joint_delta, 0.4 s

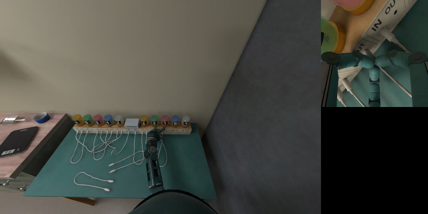R joints -30 7 83 118 17 51, 576 200 41, 68 3 -73, -68 -34 -65, 4, tips 0 -9 134, 10 5 136, -10 6 136. Torso joints 720. Base. Head 17 43. Camera 110 25 801, 70 22 -68, 30 -96 0

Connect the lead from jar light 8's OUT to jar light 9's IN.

R496478550566519430520t500490503i508504501m492504501 B500500500 E499500
